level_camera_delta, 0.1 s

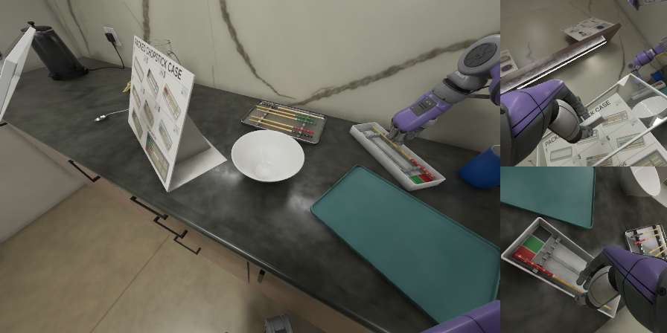R 474 327 402, 44 87 24, -88 46 -7, 13, tips 15 33 125, 23 61 126, 7 61 125, -10 40 66. L -379 75 273, 53 76 38, -62 65 -44, 7, tips 15 -33 125, 22 -55 125, 5 -55 125, -13 -54 121. Base. Head -14 49. Camera 557, 0 75 66, 100 0 0

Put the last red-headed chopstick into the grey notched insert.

R483476520500505502499t500500500i500499500m500500500r500500500 L500500500500500500493t499483495i499509496m500504498r501502499 B500500500 E500500
